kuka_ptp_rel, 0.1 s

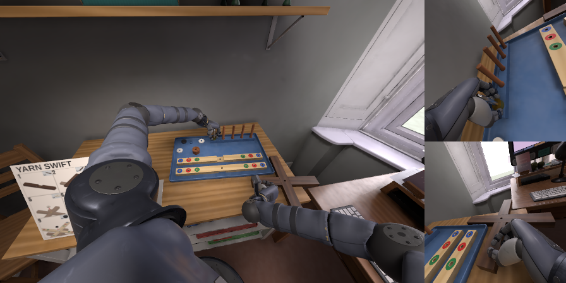R joints 75 -12 -130 83 -164 81 13, 522 146 33, 55 58 -60, 73 -68 2, 0, tips 19 36 123, 17 56 124, 6 44 73, -10 41 65, -21 39 58. L joints 68 69 -94 66 108 -29 -23, 574 529 43, 0 0 -100, -99 16 0, 20, tips 16 -31 123, 23 -66 125, 6 -65 125, -9 -40 62, -20 -39 55. Torso joints 703. Base. Head 46 44. Camera 104 58 639, 50 52 -69, 72 -69 0

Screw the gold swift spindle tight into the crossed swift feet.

R: GRIP(5.6)
L: PTP_REL {A1 0.49, A2 0.22, A3 0.06, A4 0.28, A5 -0.43, A6 -0.49, A7 0.42}
L: GRIP(5.1)
L: SET_thumb({thumb_x 0.0, thumb_y 2.1, thumb_z 1.0})
L: SET_ring({ring_x 0.1, ring_y 0.1, ring_z -1.6})
